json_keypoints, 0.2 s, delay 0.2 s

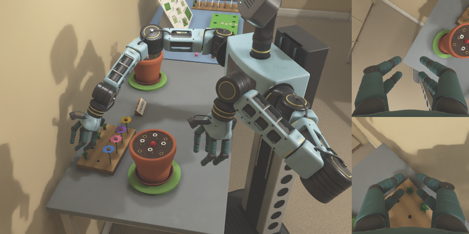R 683 -140 105, 55 14 -82, 25 -97 1, 25, tips 18 -21 131, 19 21 131, -19 21 131, -19 -21 131. L 361 272 330, 26 -1 -96, 0 -100 0, 35, tips 19 26 131, 19 -26 131, -19 -26 131, -19 26 131. Base. Camera 686 914 1038, -27 -73 -63, -94 34 0
{"right": {"points": [617.1, -157.1, 203.9, 677.6, -118.5, 105.1, 689.0, -162.5, 105.4], "thumb": [18.2, -20.6, 131.4], "index": [18.6, 21.0, 131.1], "middle": [-18.6, 21.3, 131.0], "ring": [-18.6, -21.3, 130.8]}, "left": {"points": [329.5, 272.9, 445.4, 360.9, 244.6, 329.7, 361.2, 300.0, 329.5], "thumb": [18.8, 26.1, 131.2], "index": [18.6, -25.6, 131.2], "middle": [-18.6, -25.9, 131.1], "ring": [-18.6, 25.8, 131.3]}, "base": [0.0, 0.0, 0.000]}

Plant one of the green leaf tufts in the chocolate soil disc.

{"right": {"points": [616.4, -156.9, 201.0, 677.1, -117.5, 102.5, 688.9, -161.6, 102.8], "index": [18.6, 21.2, 130.7], "middle": [-18.6, 21.8, 130.9], "ring": [-18.6, -20.5, 130.8]}, "left": {"points": [328.9, 273.2, 445.5, 360.3, 244.6, 329.8, 360.6, 300.6, 329.6], "thumb": [18.8, 26.3, 131.2], "index": [18.6, -25.9, 131.3], "middle": [-18.6, -26.0, 131.1], "ring": [-18.6, 26.1, 131.4]}, "base": [-0.1, -0.1, 0.000]}
